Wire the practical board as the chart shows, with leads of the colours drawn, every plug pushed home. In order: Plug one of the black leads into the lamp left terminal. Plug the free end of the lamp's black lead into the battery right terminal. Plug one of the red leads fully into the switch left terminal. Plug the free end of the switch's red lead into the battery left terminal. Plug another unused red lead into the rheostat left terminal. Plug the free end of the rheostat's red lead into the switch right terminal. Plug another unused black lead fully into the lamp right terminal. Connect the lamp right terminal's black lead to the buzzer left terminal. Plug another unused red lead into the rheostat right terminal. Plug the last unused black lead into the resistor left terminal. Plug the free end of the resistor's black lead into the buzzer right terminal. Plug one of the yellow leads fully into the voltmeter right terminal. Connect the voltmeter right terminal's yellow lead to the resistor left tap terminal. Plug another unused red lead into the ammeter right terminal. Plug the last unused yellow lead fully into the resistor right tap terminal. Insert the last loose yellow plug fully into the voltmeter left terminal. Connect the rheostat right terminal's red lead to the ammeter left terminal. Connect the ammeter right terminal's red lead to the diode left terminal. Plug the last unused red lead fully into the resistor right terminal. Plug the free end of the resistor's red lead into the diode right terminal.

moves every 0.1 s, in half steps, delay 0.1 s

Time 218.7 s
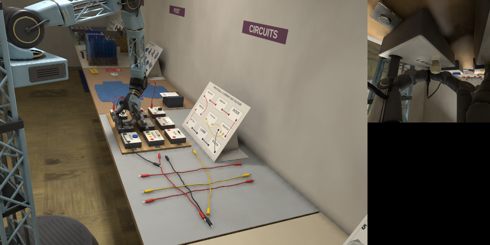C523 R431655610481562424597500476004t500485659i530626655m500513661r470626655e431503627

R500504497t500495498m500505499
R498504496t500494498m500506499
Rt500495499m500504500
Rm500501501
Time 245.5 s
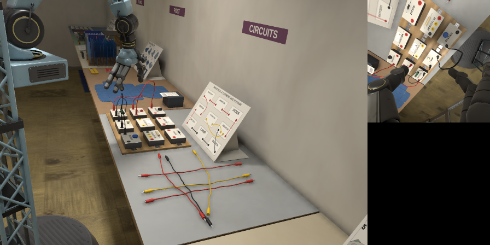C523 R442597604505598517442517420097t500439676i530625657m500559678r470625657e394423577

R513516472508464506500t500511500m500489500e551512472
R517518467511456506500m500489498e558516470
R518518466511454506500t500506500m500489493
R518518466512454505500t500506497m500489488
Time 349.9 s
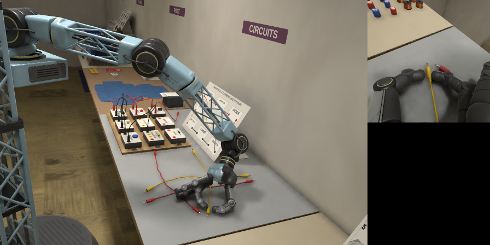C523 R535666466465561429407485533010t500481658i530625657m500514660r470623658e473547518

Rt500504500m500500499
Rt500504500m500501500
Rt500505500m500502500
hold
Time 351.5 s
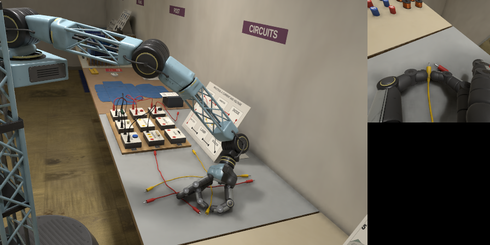C523 R534666466464561430407484533004t500486658i530606671m500513660r470619662e473548518

Ri500494503m500474483r500489508
Rt500517489i500493504
R497510497
R497502497i500495502
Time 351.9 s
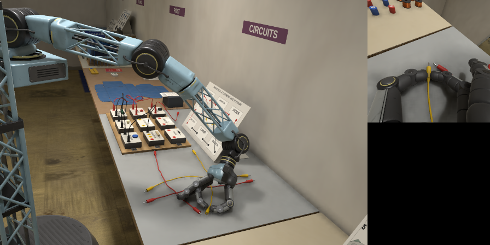C523 R534666466463561430407483534004t500486659i530600674m500513660r470616664e473548518

R497486497495500493500e504472495
R497460495495504488500e505440488
R495432493494510485500i500497501e501414486
R492408491494516482500t500516489m500476484
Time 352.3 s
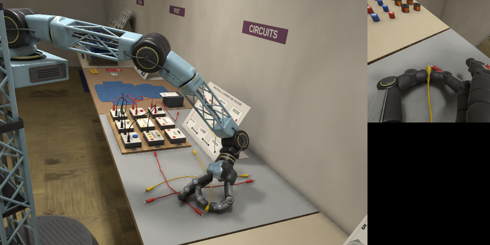C523 R533659465464562430408489537004t500486659i530596675m500513660r470605672e473537515

R484394484493524484500t500517488m500474483
R473392473492534491500
R467392465490540497500
R462396461490546502500m500474482e488468464
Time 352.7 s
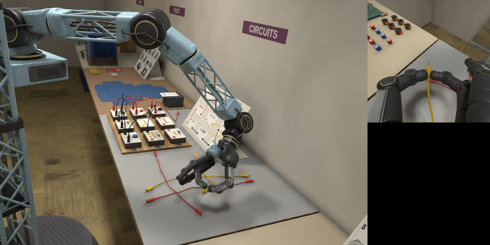C523 R528637460455561435417499556004t500486659i530594676m500513660r470604673e472519511

R460400467491548505500e489484457
R460414480495550506500e489494463
R465428502499550502500
R470450540504548495500
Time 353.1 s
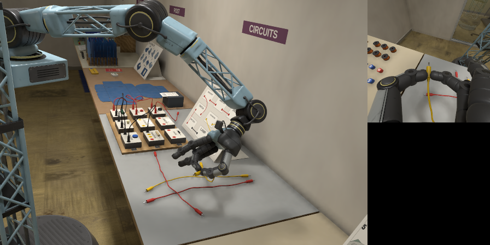C523 R519618457435559452441501581004t500486659i530594676m500513660r470604673e469514503

R474468572508548491500
R480484600511548483500
R483496618511548478500
R484498627509548474500
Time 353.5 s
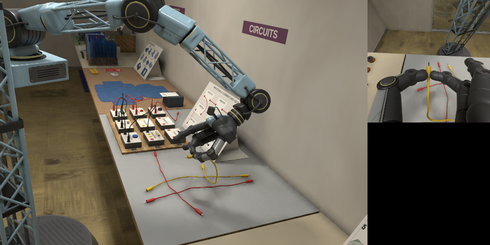C523 R515615476431569478471502596004t500486659i530594676m500513660r470604673e466504501

R483500631509550474500
R483500631507550472500e470422486
R484502632504550473500
R484500632503552474500
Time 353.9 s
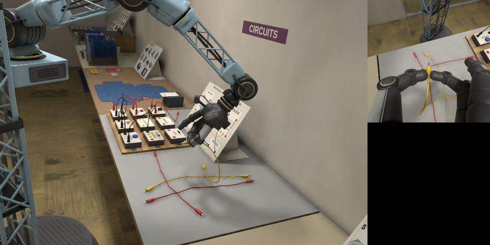C523 R512616504443582501505502600004t500486659i530594676m500513660r470604673e461487500

R481500632502554478500
R483500631500554482500
R483500631499556486500
R483500634499558489500
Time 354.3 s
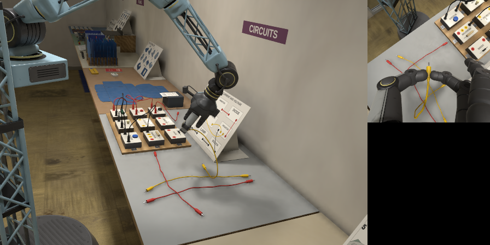C523 R508616532459589519543501590004t500486659i530594676m500513660r470604673e456474506

R481500632498558490500
R481500632495558491500
R481500632495558491500
R479500633492556491500
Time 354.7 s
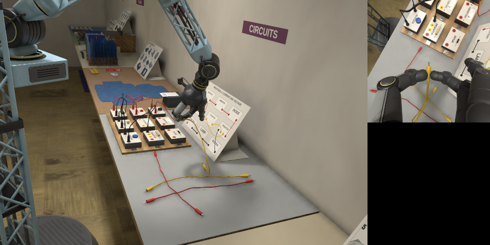C523 R505617559475592529576500565004t500486659i530594676m500513660r470604673e453464517

R477502626490552490500e481460580
R474504616486544489500e482468576
R474504603483538489500e484474575
R476502592482530490500e485478584
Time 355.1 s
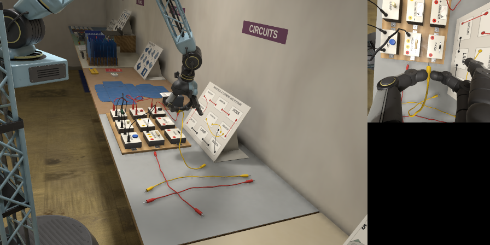C523 R501618583491596525593499536004t500486659i530594676m500513660r470604673e449457534

R477504582481524492500e482482594
R476506573479520493500e479486604
R475506568479518493500e474490610
R475506562478518495500e471496614
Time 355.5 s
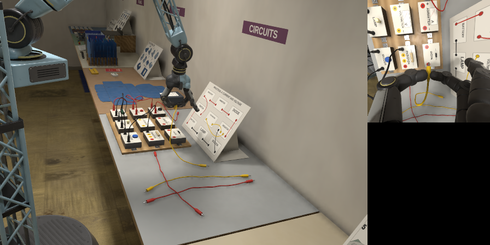C523 R496619599499599512598499521004t500486659i530594676m500513660r470604673e445454555

R474508559477516497500e471502611
R476508558475516495500e469506607
R474510556475516495500e467512605
R469512557471518497500e468522608
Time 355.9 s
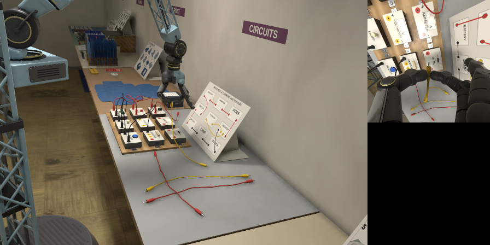C523 R491621611502600496600499508004t500486659i530594676m500513660r470604673e439455576

R462516559467520499500e470532605
R457520558463522498500e476544602
R447528558456524500500e485564599
R437534554452528502500e486584611
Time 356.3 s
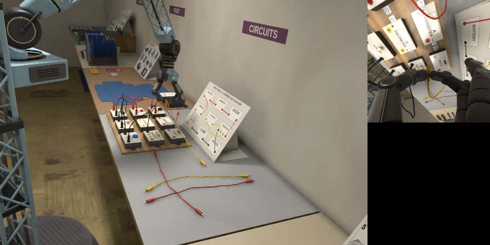C523 R482624623499596471600498492004t500486659i530594676m500513660r470604673e435464597

R430546538452526505500e483594608
R425552516455522507500e481594598
R426560486464516506500e479584582
R431562467472510506500
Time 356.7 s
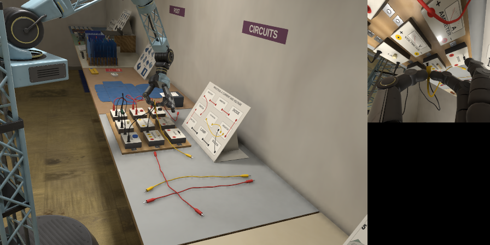C523 R467635626489583445597497476004t500486659i530594676m500513660r470604673e431482617

R442560463481506505500
R459552468489504504500
R475538480495502503500
R489524488t500515490i500499501m500478486r500503498
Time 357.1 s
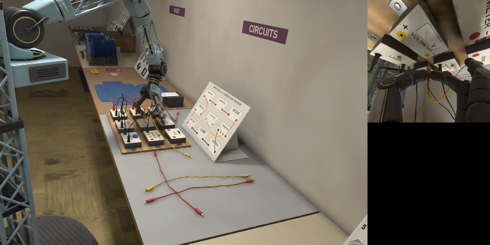C523 R457646620484576437596497473004t500486659i530594676m500513660r470604673e430492623

R497512497t500512493i500496502m500483490r500502499
R500504500t500509495m500487493
Rt500509494i500499500r500503498
Ri500502499r500503498
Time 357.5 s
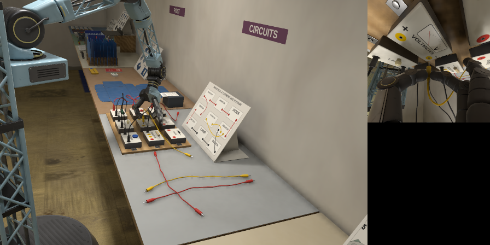C523 R457647619484576437596497473004t500486659i530591678m500513661r470605672e431493623

hold
hold
R499506504493500499500
R501512508486502499500
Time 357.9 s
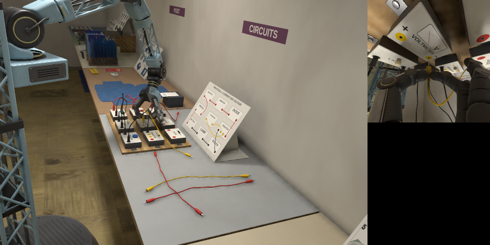C523 R457647619484575436596497473004t500486659i530593677m500513661r470604673e430494624

R499514507487500500500t500510494i500501499m500485492r500503498
R500510503
Rt500509494i500501500m500486492
Rm500487492
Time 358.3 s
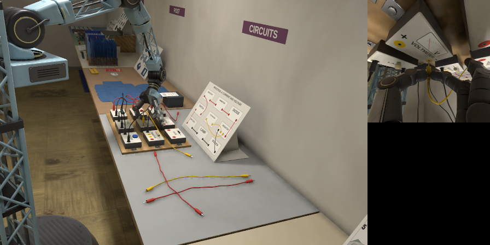C523 R457649620484571432596495473004t500486659i530594676m500513661r470604673e430500627

R500502500
hold
hold
R500506500
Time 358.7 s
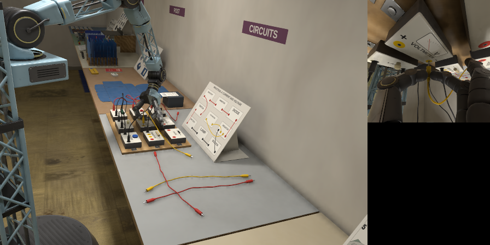C523 R457650620484571432596495473004t500486659i530594677m500513661r470605673e430500627

R500512500
R501512498
R501510498t500510494m500485492
R501508498t500511493m500483490
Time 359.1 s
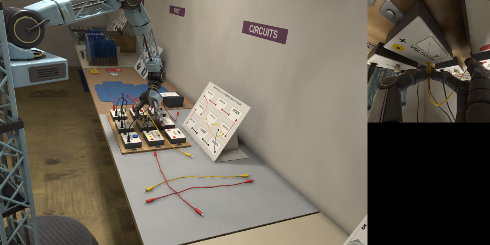C523 R457652620484571432596495473004t500486659i530594677m500513661r470605673e430501627

Rt500513492m500480488
Rt500515491m500478486
Rt500516489m500476484
Rt500517488m500474482
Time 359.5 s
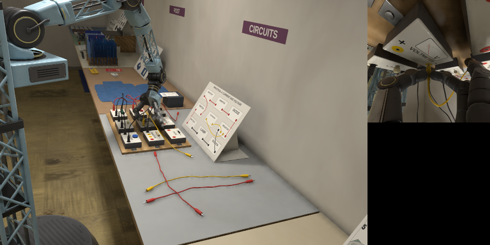C523 R457652620484571432596495473004t500486659i530594677m500513661r470605672e430502627

R501502498
R501506498
R501510498
R501514498
R500518497
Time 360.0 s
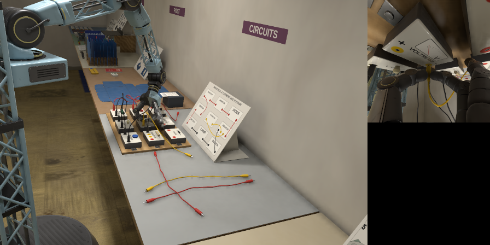C523 R457653620484571432596495473004t500486659i530594677m500513661r470605672e430503627

R500520497
R500516497
R500514497
hold
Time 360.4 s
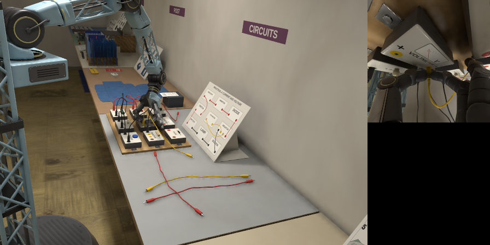C523 R457654620484571432596495473004t500486659i530594677m500513661r470605672e430504628

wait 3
Rt500513492m500479487
R500506497t500505497m500492496r500501499
Rt500499500m500499500r500501500
Rm500501500
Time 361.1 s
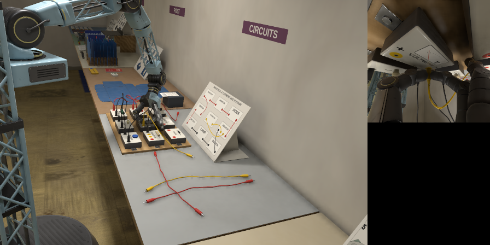C523 R457655620484571432596495473004t500486659i530594677m500513661r470603673e430504628

Rt500499500r500502499
Rt500498500m500502500
Rt500496500i500502499m500504500r500501500
R501496498t500494500m500505500r500501500
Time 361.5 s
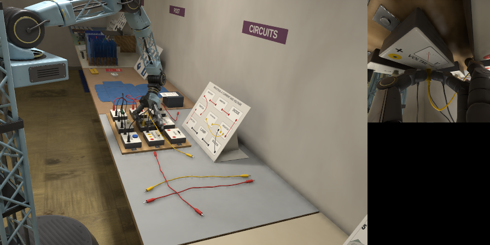C523 R457655620484572432596495473007t500484659i530595677m500514661r470606672e430505628

R501480496t500496500i500503499m500503500
R501464493t500498500i500505498r500503498
R498464490i500516491m500499500r500511492
R498474490t500501500i500520488r500512491
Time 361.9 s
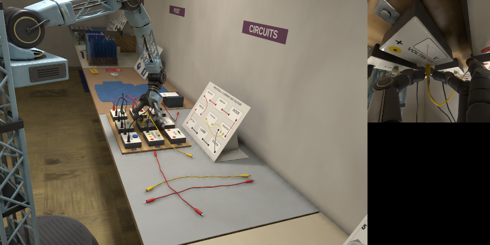C523 R457651619484572432596495473015t500480658i530599675m500518661r470607671e429499627

R499486494i500519487m500499499r500510492e505488491
Ri500512491r500510492
Ri500508493r500508494
hold
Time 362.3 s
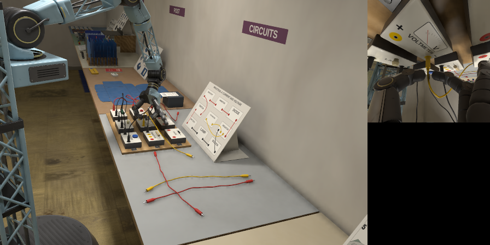C523 R457648618484572432596495473013t500481658i530621661m500517660r470621660e430497625

Rt500502499i500503497m500498500r500502498
Rt500505499i500502498m500495500
hold
Rt500504500m500495500
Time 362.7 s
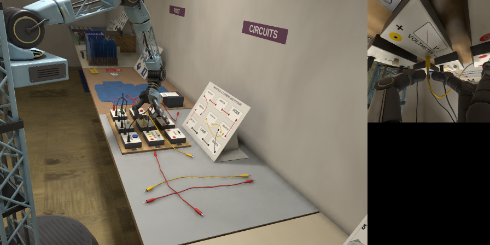C523 R457648618484571432596495473008t500483658i530624657m500514660r470622660e430497626

Rt500504500m500495500
Rt500504500m500495500
Rt500504500m500495500
Rt500500499m500494500
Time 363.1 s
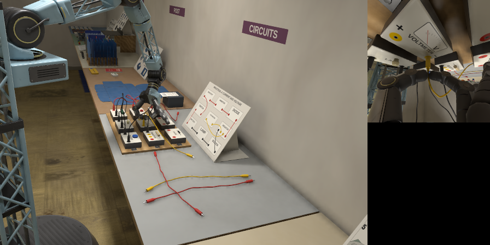C523 R457648618484571432596495473000t500486658i530625657m500510661r470622660e430497626

R500502500t500501499m500498499
R499508502t500506496i500497503m500491494r500501499
R495514503t500511494i500493506m500485490r500497502
R495518503t500515491i500493506m500479485r500494505
